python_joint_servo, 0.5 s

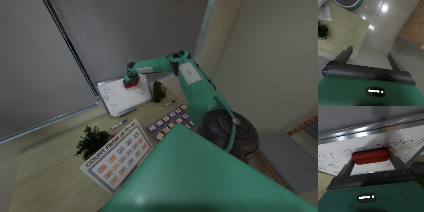R joints 93 48 -115 61 -94 45 35, 803 -516 955, 48 -13 -87, -25 -97 0, 107. L joints 154 65 -134 93 114 -105 21, 504 498 1304, 0 0 -100, 0 100 0, 110. Torso joints 690. Base. Head -50 45. Camera 107 -61 1484, 45 -54 -71, -77 -64 0
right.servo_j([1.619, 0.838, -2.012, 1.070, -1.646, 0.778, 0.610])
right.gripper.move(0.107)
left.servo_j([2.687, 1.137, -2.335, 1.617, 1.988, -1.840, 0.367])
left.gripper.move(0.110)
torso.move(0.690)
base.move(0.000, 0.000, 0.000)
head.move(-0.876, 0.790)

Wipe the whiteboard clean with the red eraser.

right.servo_j([1.600, 0.893, -1.942, 0.944, -1.537, 0.802, 0.372])
right.gripper.move(0.090)
left.servo_j([2.686, 1.136, -2.335, 1.616, 1.988, -1.839, 0.366])
